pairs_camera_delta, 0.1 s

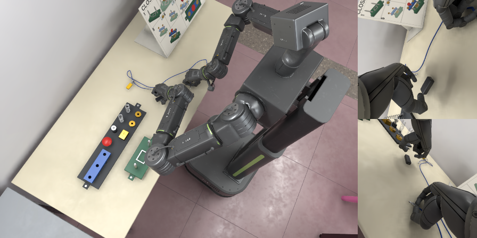R 55 -165 1449, -8 34 94, -98 -22 0, 0, tips 15 32 90, 16 46 91, 5 38 53, -9 35 47, -18 36 43. L -94 -99 1382, -42 48 77, 46 84 -28, 18, tips 14 -18 90, 14 -60 91, 5 -36 62, -8 -34 55, -18 -33 50. Base. Camera 1292, 8 -35 -94

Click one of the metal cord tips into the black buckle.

R: position x=+0 y=+0 z=+0 thumb thumb_x=+1 thumb_y=+3 thumb_z=-1 index index_x=+0 index_y=-3 index_z=-1 middle middle_x=+0 middle_y=+0 middle_z=+0 ring ring_x=+0 ring_y=+0 ring_z=+0 little little_x=+0 little_y=+0 little_z=+0 | L: position x=+3 y=-1 z=+5 rotation rx=+0.4 ry=-0.6 rz=-0.8 grip=+1 thumb thumb_x=+0 thumb_y=+0 thumb_z=+0 index index_x=+0 index_y=+0 index_z=+0 middle middle_x=+0 middle_y=-1 middle_z=-1 ring ring_x=+0 ring_y=+0 ring_z=+0 little little_x=+1 little_y=+0 little_z=-1 | base forward=+0 left=+0 turn_left=+0.0
